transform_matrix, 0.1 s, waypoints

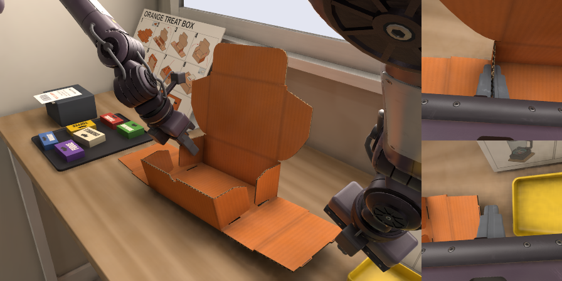R 491 -327 46, 33 39 -86, 4 -91 -40, 0. L 481 74 49, 56 -8 -82, 3 -99 12, 2. Base. Camera 38 -542 471, 56 69 -47, 78 -63 0
right matrix: 0.944 0.036 0.329 0.491 -0.102 -0.914 0.393 -0.327 0.315 -0.405 -0.859 0.046; gripper: 0.000
left matrix: 0.827 0.028 0.562 0.481 0.090 -0.993 -0.082 0.074 0.555 0.118 -0.823 0.049; gripper: 0.002
base: 0.000 0.000 0.000

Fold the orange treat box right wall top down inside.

right matrix: 0.942 0.028 0.335 0.491 -0.111 -0.915 0.388 -0.318 0.317 -0.403 -0.859 0.043
left matrix: 0.826 0.028 0.563 0.481 0.101 -0.990 -0.098 0.074 0.555 0.137 -0.821 0.047; gripper: 0.000
